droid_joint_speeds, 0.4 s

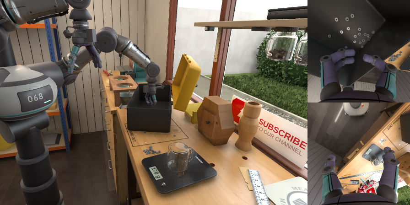R joints 143 -11 56 41 155 106 135, 324 23 357, 0 0 -100, 0 100 0, 83, tips 0 -50 96, 8 49 97, -8 49 97. L joints 135 17 -31 84 15 -50 102, 339 387 121, 0 0 -100, 82 -57 0, 13, tips 0 13 84, 8 -11 85, -8 -12 84. Torso joints 390. Camera 722 -346 462, -42 83 -37, 89 46 3

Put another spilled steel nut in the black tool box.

[0.00, 0.00, 0.00, 0.00, 0.00, 0.00, 0.00, 0.00, 0.000, 0.000, 0.000, 0.000, 0.000, 0.000, 0.000, 0.000, 0.000, 0.08, -0.54, 0.22, 0.17, 0.19, -0.07, 0.37, 0.85, 0.000, 0.000, 0.000, 0.000, 0.000, 0.000, 0.000, 0.000, 0.000, 0.000]
